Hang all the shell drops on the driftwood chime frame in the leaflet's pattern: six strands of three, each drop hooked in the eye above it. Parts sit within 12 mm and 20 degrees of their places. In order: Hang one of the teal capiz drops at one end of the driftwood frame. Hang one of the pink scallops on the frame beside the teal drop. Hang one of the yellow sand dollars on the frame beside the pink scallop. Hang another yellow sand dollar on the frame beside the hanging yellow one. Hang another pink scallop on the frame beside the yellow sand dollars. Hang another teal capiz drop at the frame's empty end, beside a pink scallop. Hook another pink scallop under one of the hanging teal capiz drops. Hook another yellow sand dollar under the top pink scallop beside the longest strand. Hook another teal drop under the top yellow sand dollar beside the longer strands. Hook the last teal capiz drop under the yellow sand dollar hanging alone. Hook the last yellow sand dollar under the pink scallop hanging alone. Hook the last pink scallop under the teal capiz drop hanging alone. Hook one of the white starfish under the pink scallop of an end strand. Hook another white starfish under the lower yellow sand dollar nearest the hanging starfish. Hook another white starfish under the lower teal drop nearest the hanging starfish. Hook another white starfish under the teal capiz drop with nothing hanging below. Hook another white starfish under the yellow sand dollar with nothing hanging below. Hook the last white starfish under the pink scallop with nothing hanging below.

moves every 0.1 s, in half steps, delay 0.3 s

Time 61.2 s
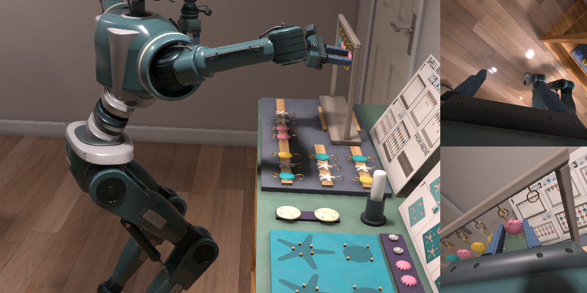C525 R604622671599516502497531405036e548593598 L476653802500600500544500410110e402592792

R500508500
hold
hold
R500502500
hold
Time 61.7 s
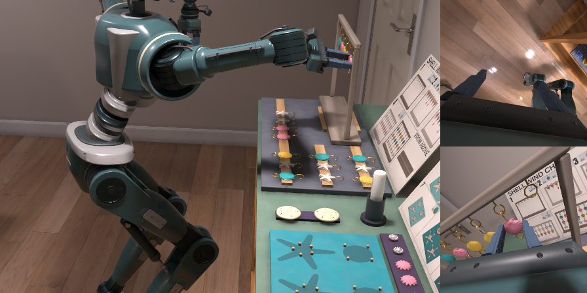C525 R604624671599516502497531405036e548594598 L476653802500600500544500410110e402592792

hold
R500502500500500500510
R500502500500500500507
hold
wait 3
R482500502498498508500
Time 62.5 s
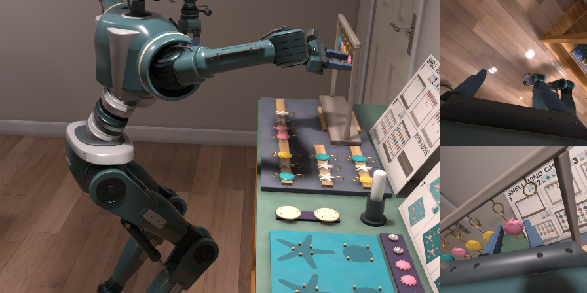C525 R604625671599516502497531405043e548594598 L476653802500600500544500410110e402592792

R464502499497496518500e491482489
R456508485497496525500
R455518469495496534500
R464530449494494536500
R474538436494494536500
R477542429493494535500
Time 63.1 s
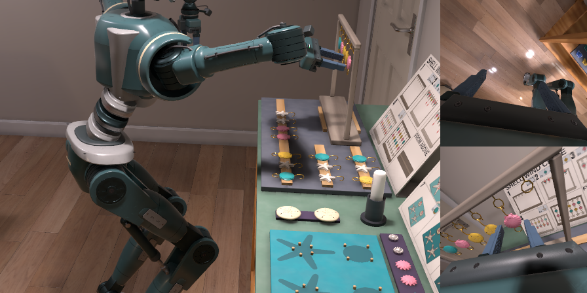C525 R598625670596528504495529404043e546592595 L476653802500600500544500410110e402592792

R477542429493494535500
R481540427494496536500
R486542424494496536500
R492544418494494536500
R498544417494494536500
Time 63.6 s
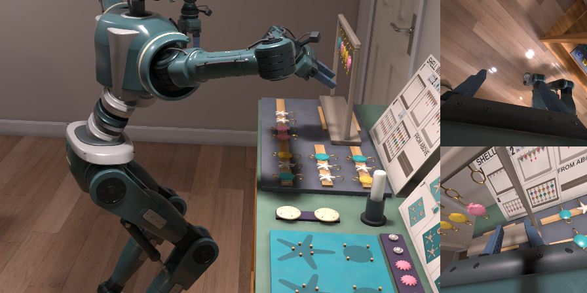C525 R589637651578562506492520402043e535598572 L476653802500600500544500410110e402592792

R505546417495496534500
R509548419493496535503
R520548433494494536500
R530546450494494536500
R542546469493494535500e533478531
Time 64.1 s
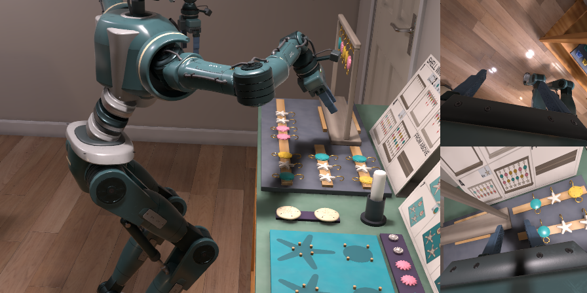C525 R587650628552585506490513401044e524608558 L476653802500600500544500410110e402592792

R548546482493494535505
R552542484493496535500
R550542486492496533500
R540534489495496526500
R528524492497496518500
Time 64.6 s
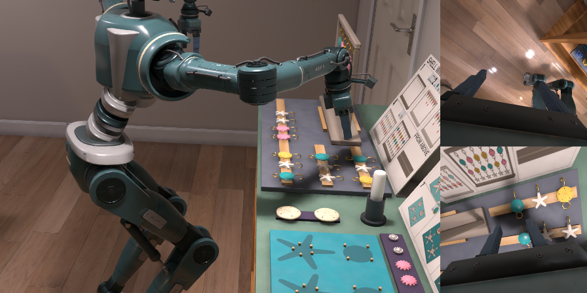C525 R596661618522597504493506400051e530605564 L476653802500600500544500410110e402592792

R514510496498498508500
R504502500
hold
hold
hold
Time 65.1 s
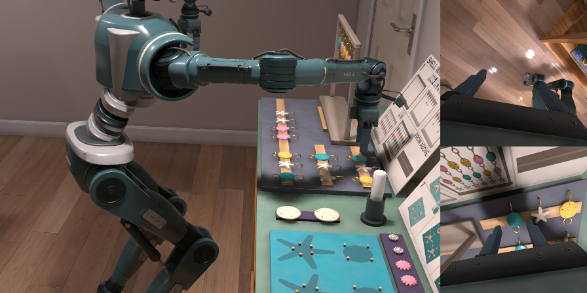C525 R605669615499600501496501400051e541604578 L476653802500600500544500410110e402592792

R499520498500502500500
R497538499
R497538499
R500530500
R500522500
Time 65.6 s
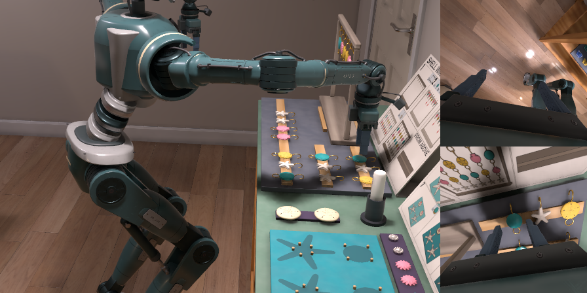C525 R604672615500600500495500400051e541604578 L476653802500600500544500410110e402592792

R500518500
hold
hold
R500504500500500500479
hold
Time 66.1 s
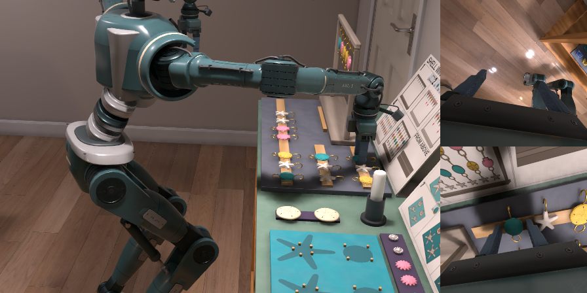C525 R604679615500600500495500400051e541607578 L476653802500600500544500410110e402592792

hold
hold
hold
hold
R501486502500500493500
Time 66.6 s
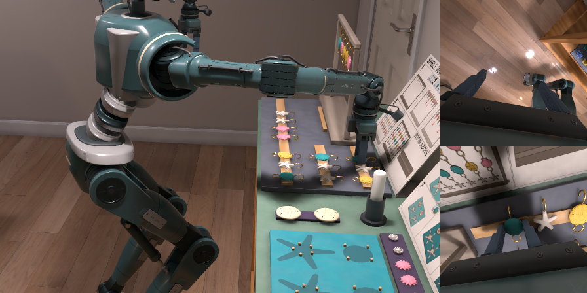C525 R604679615500600500495500400038e541607578 L476653802500600500544500410110e402592792

R498468501499500484504e479484473
R494448501500502474500e469480461
R485440502499502468500
R473444505498500466500
R461452510498500466500
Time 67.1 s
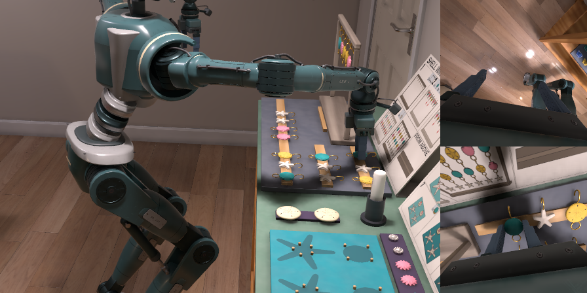C525 R604674615508600500495500400037e539606575 L476653802500600500544500410110e402592792

R456456513498500466500
R455456514498500466500
R457456517499500465500
R458458524499500468500
R468458539499500468500
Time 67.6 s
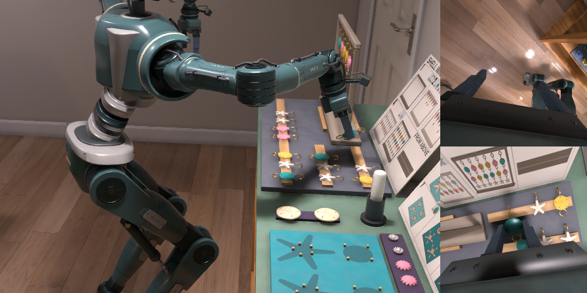C525 R594658618544590497494500400038e525607560 L476653802500600500544500410110e402592792

R479456553498500466500
R488456568498500466500
R495456576498500466500e550454554
R500458575498498466500
R503458566498498466500
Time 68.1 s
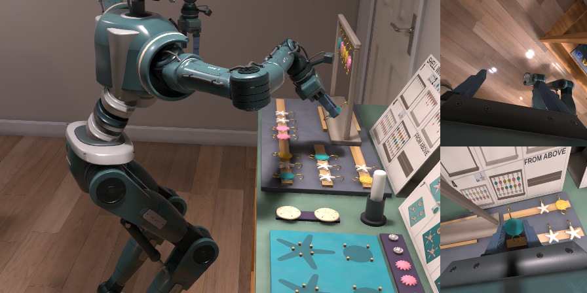C525 R587647628569573496494500400038e524608559 L476653802500600500544500410110e402592792

R509458553499500465500
R515458543499500465500
R517460534499500465500
R516460530498500463500
R516460530497500464500
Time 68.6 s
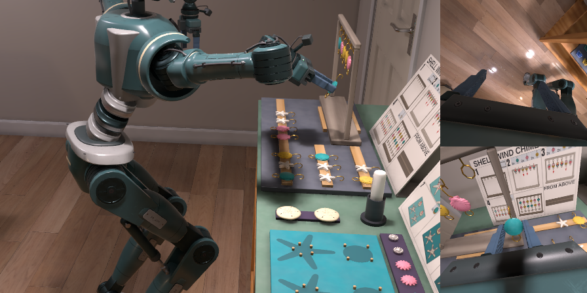C525 R589634648590543496495500400038e538596576 L476653802500600500544500410110e402592792

R518462529498500466500
R522468524499500468500e516490537
R527476516500500469500
R527486509499500479500
R524496501499500491500
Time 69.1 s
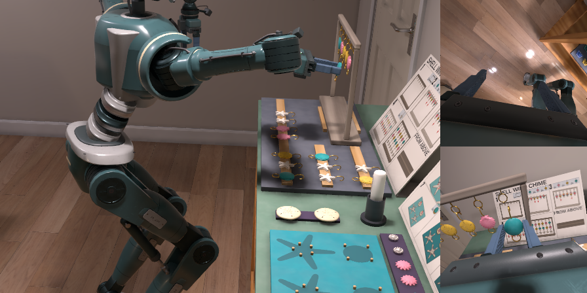C525 R594623656599510495495500400038e544594587 L476653802500600500544500410110e402592792

R513500499
hold
hold
R500500500
hold
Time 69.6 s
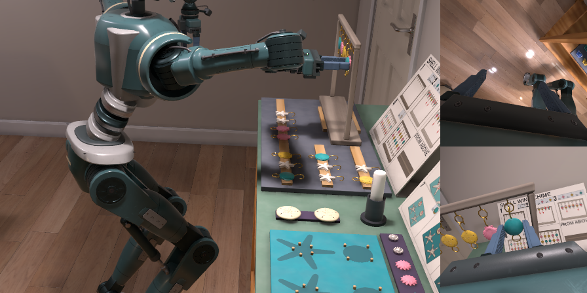C525 R599621657600500495495500400038e545594589 L476653802500600500544500410110e402592792

hold
R507500500
R513500502
R517500501
R517500501
R514504500
R512508500
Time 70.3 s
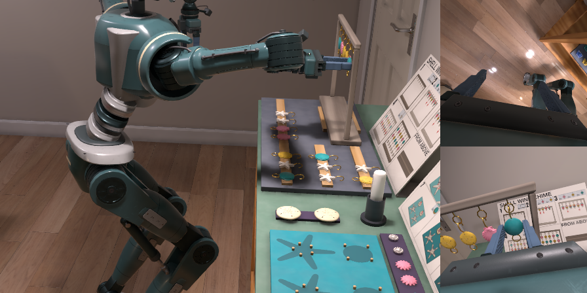C525 R601621657600501495495500400038e545595589 L476653802500600500544500410110e402592792

R504512500
R500512500
R500510500
R500508500
hold
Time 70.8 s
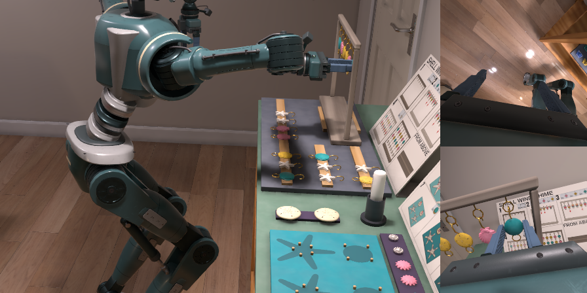C525 R604623657600501495495500400038e545595589 L476653802500600500544500410110e402592792

hold
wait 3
R500502500500500500510
R500502500500500500506
hold
hold
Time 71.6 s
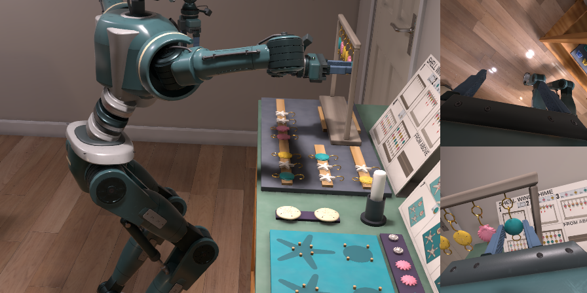C525 R604624657600500495495500400038e546596590 L476653802500600500544500410110e402592792

hold
R500500500
hold
hold
hold
